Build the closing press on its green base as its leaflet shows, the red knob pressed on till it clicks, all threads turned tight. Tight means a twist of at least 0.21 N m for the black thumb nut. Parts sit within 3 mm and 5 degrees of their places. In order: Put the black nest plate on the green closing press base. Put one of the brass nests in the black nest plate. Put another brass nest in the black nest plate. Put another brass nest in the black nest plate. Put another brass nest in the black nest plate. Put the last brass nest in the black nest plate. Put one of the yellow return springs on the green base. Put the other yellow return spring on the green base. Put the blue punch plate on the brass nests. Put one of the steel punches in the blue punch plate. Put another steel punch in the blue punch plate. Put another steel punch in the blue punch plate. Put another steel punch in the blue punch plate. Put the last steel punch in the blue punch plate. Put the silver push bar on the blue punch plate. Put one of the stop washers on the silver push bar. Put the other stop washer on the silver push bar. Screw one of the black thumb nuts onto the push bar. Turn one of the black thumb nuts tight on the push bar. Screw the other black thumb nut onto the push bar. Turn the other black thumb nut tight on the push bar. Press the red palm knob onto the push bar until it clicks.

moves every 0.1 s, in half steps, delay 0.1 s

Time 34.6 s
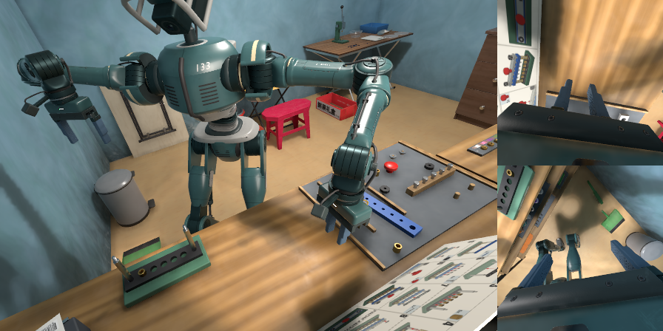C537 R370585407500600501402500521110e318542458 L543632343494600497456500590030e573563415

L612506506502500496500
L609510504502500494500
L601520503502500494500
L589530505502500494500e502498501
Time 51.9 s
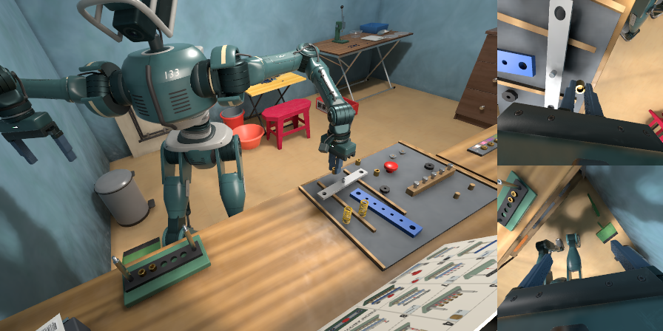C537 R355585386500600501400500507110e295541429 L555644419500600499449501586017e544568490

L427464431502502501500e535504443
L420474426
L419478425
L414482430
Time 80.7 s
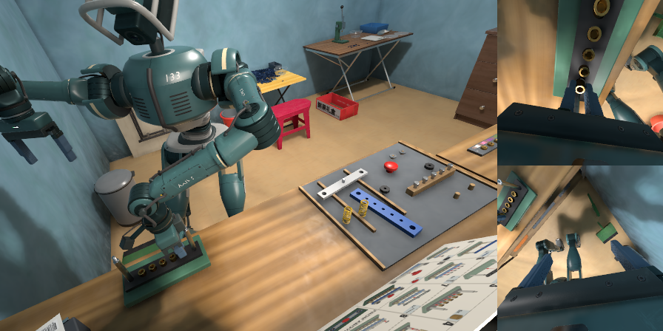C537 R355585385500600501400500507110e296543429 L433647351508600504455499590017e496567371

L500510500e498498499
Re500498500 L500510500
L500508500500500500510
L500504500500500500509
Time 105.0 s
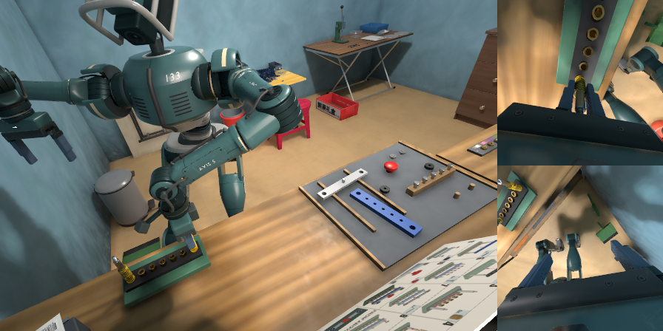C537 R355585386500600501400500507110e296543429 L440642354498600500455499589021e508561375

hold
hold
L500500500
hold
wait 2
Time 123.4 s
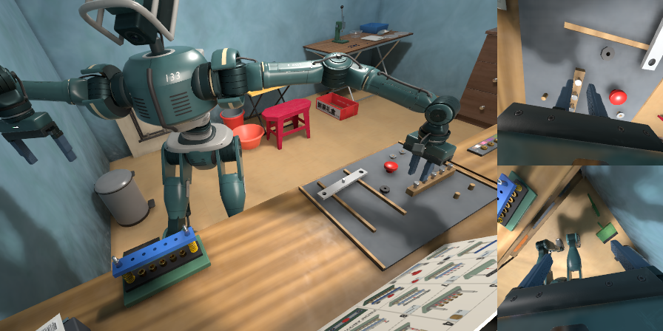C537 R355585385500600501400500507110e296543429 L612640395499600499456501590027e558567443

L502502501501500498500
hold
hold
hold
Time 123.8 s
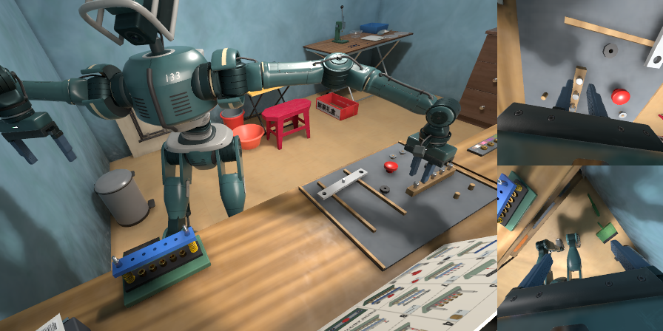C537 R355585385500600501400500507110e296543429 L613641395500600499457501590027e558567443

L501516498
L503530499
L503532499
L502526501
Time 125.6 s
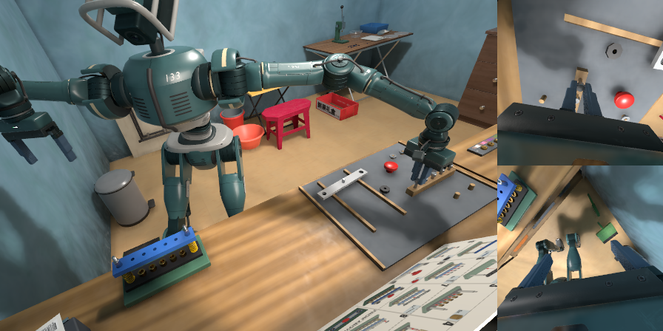C537 R355585385500600501400500507110e296543429 L613642395500600499457501590014e558567442

L484466496
L460464488
L434464481
L415470475
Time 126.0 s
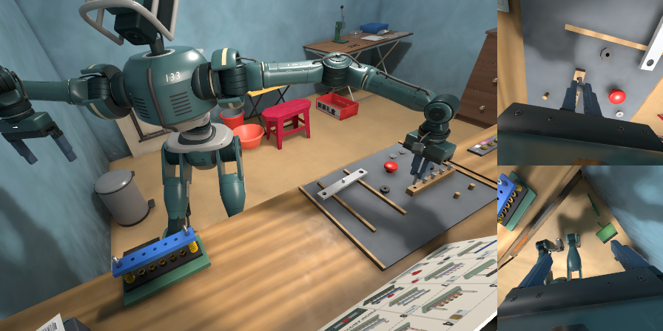C537 R355585385500600501400500507110e296543429 L605634393501600499457501590014e558567451

L401480472
L395488471e497508529
L393490471e498510516
L391492470
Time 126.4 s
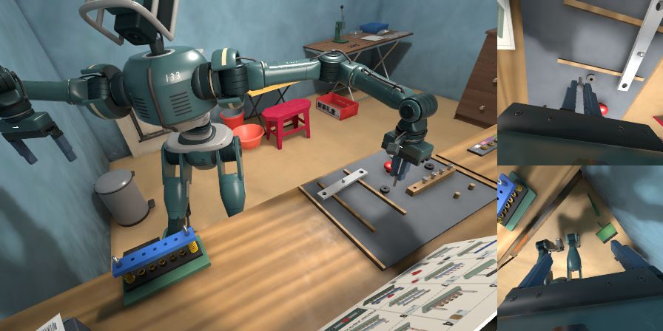C537 R355585385500600501400500507110e296542429 L584631387501600499457501590014e557568458

L393492471
L393494471
L391492470500500504500
L393492471
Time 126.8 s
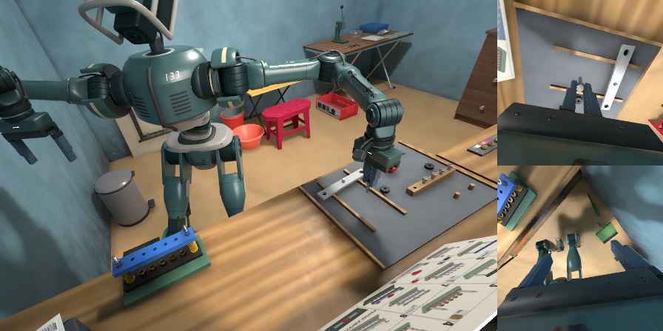C537 R355585385500600501400500507110e296542429 L564629381501600499457501590014e557567456

L393490471
L391490470e502500458
L396490470
L396490470
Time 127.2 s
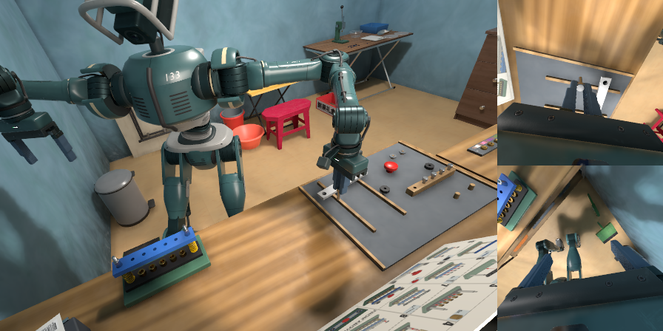C537 R355585385500600501400500507110e296543429 L541627375500600499456501590014e558567448

L395490471500498500500
L393492471
L396492470
L396492470
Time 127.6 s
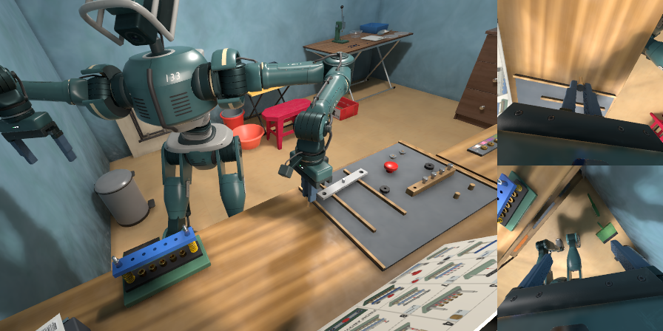C537 R355585385500600501400500507110e296543429 L516625368500600499456501590014e556564432

Re501500498 L395490471e474480411
L395490471
L394488469
L394492469
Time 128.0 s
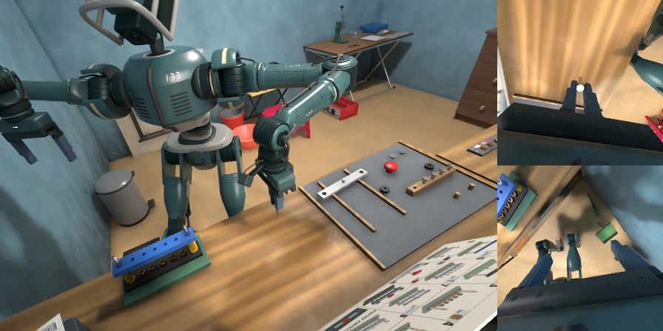C537 R355585385500600501400500507110e296543429 L494623362500600499456500590014e550561412

L393490471
L395490471e438486416
L393490471e430482419
L394490469e425484425
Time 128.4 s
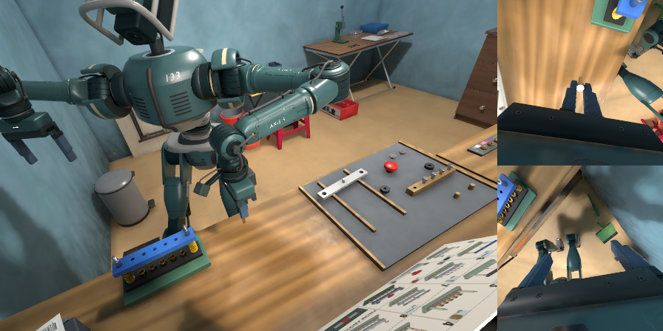C537 R355585385500600501400500507110e296543429 L473621357499600500456500590014e536558393

L396490470
L396490470499500502500
L396490470
L396492470
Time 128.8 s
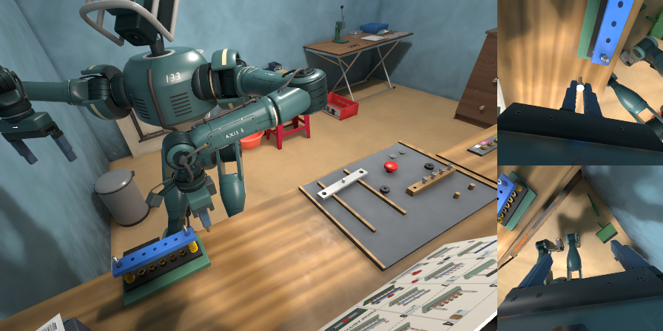C537 R355585385500600501400500507110e296543429 L448619349499600500456499590014e518556379

L393490471e405494458
L393492471e402494466
L396492470497500501500e399494473
L401498472
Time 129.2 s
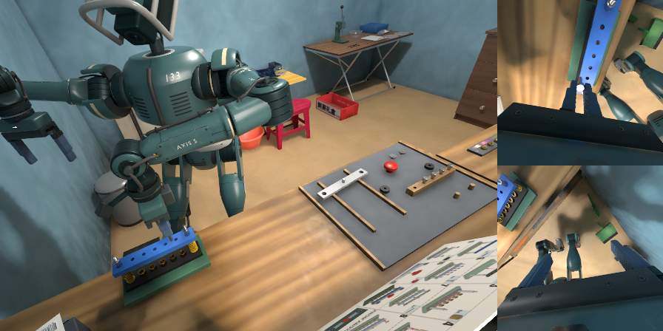C537 R355585385500600501400500507110e296543429 L426617343499600500456499590014e496555371

L411500474
L429510479
L444518483
L467524491
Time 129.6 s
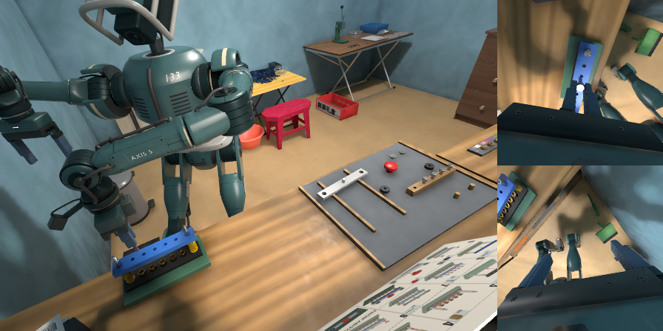C537 R355585385500600501400500507110e296543429 L411618339499600500456499590014e479558369

L485524494
L497516497
hold
hold
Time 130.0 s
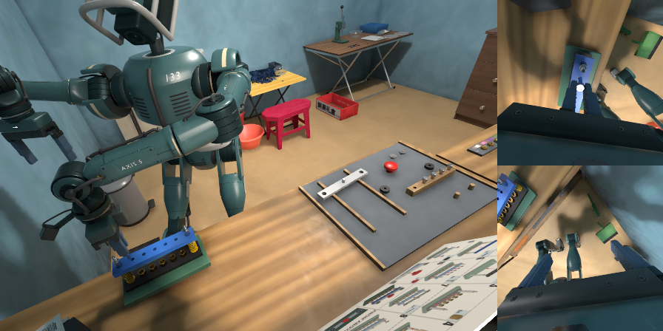C537 R355585385500600501400500507110e296543429 L407622338498600500456500590014e477560369

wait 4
L502502501
L504506502
L504510502
L502510501
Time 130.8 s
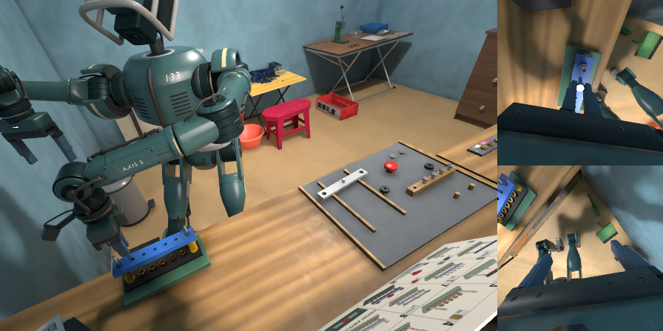C537 R355585385500600501400500507110e296543429 L408623338498600500456500590014e477561369

L499510502
L499510502
L498514499
L498512499
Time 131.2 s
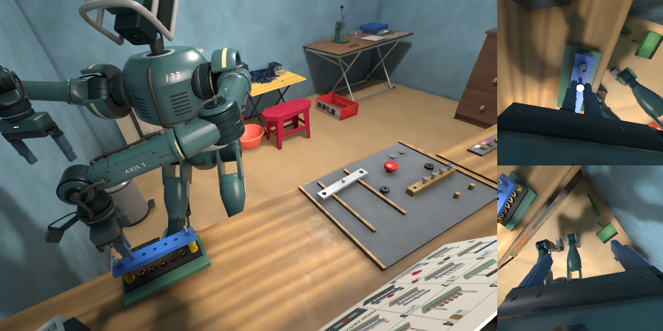C537 R355585385500600501400500507110e296543429 L408626338498600500456499590014e477562369

L500510500
L500510500
L500510500e500500500
L500512500e494496500
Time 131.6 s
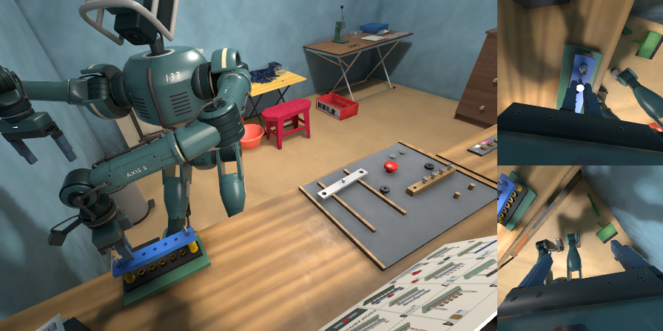C537 R355585385500600501400500507110e295542429 L408628338498600500456499590014e477563369

L498510499e496498500
L500510500e498506499
L500508500
L500512500
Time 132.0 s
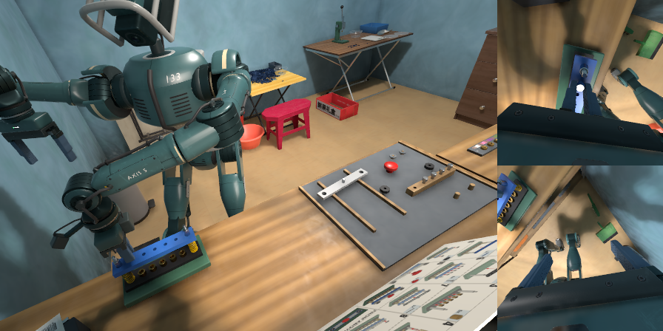C537 R355585385500600501400500507110e296543429 L408630338498600500456499590014e477563369

L500512500
L500510500
L498508499500500500510
hold
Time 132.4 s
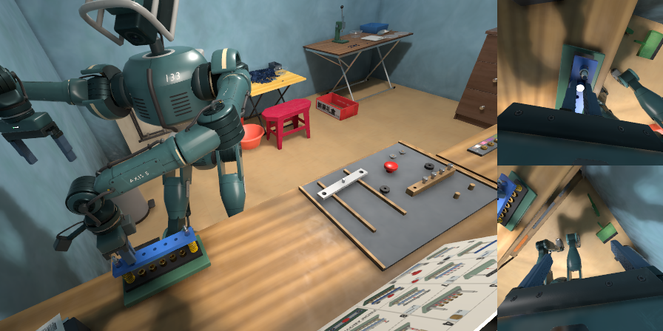C537 R355585385500600501400500507110e296543429 L408632338498600500456499590014e476565369

hold
hold
hold
hold
L502482501
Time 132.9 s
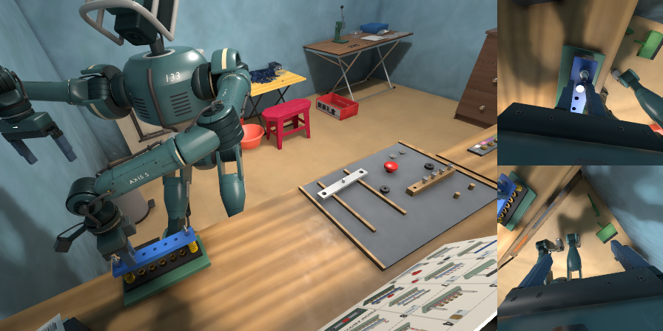C537 R355585385500600501400500507110e296543429 L408632338498600500456499590024e476565369

L506462502500498500503
L526448511
L550446521
L572458530
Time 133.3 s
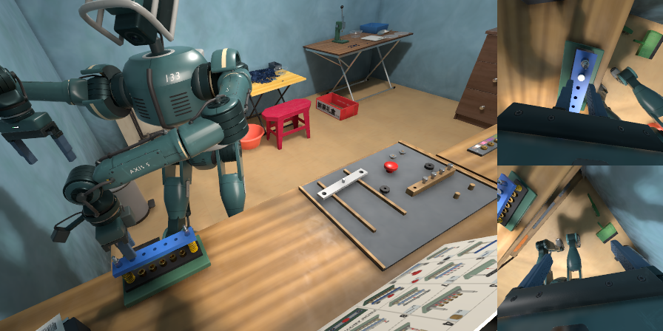C537 R355585385500600501400500507110e296543429 L415622341498600499455500589027e484559369

L586476538e592474512
L595488542
L597494543
L595498542
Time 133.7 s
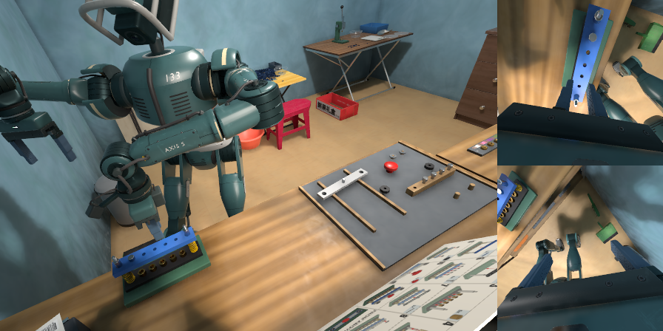C537 R355585385500600501400500507110e296543429 L435619350498600499455500589027e504556374

L597500543
L597500543
L595500542e588494554
L597500543
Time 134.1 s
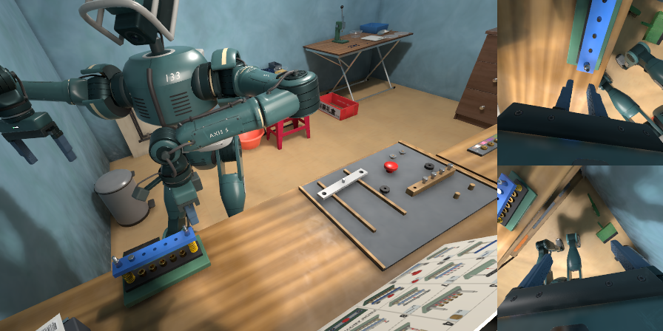C537 R355585385500600501400500507110e296543429 L453619358498600499455500589027e524556384

L597500543
L597500543503498499500
L593498541
L588498539
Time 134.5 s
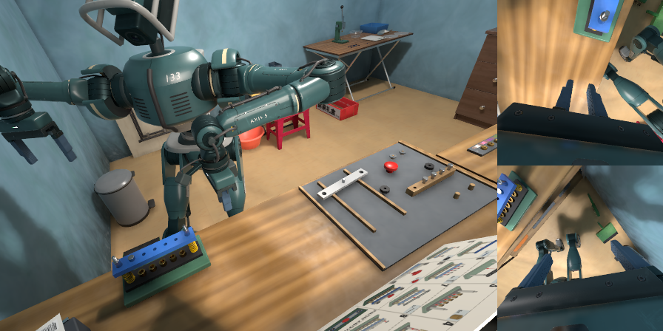C537 R355585385500600501400500507110e296543429 L473619367498600499454500589027e542557400

L579500533
L566500528
L553500524
L538500518
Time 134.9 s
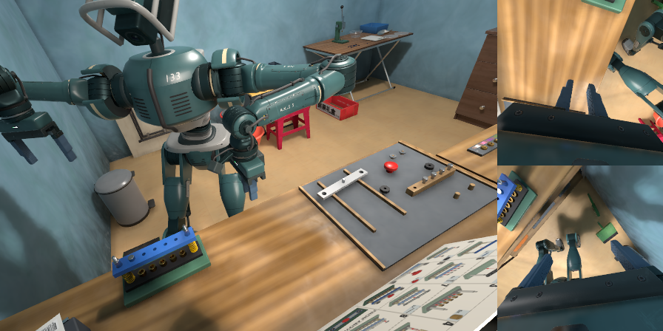C537 R355585385500600501400500507110e296543429 L488619373499600499454500589027e551560415

L528500512
L515500506
hold
L500500500
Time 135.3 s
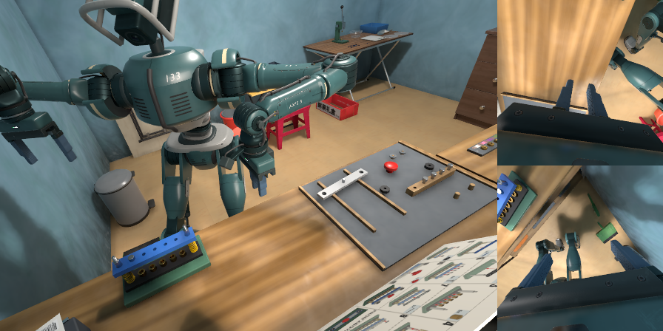C537 R355585385500600501400500507110e296543429 L491619375499600499454500589027e553561420

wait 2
B498504498
B496511493
B493518488
B491525484
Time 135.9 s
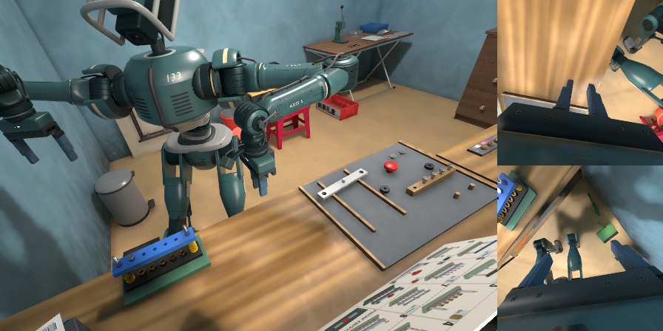C537 R356585387500600501400500508110e299543433 L493618375499600499455500589027e556561418

B490530481
B489533479
B488534478
B488532479
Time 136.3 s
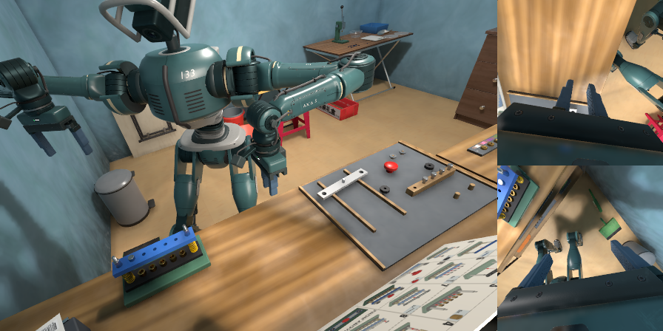C537 R367585396500600501401500515110e311543444 L502619374499600500461500592027e567561414

B489529480
B491525483
B493519487
B496512492
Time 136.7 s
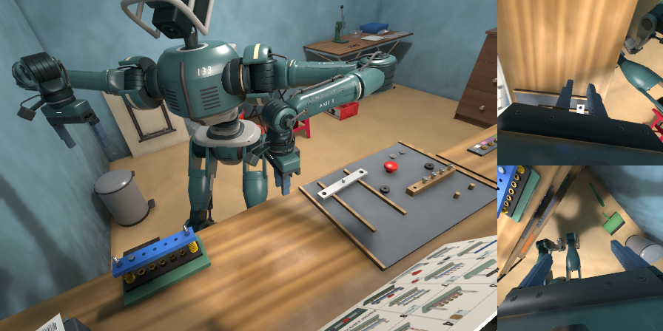C537 R374585402500600501402500519110e322543453 L508619374499600500466500594027e575561410

hold
hold
hold
hold
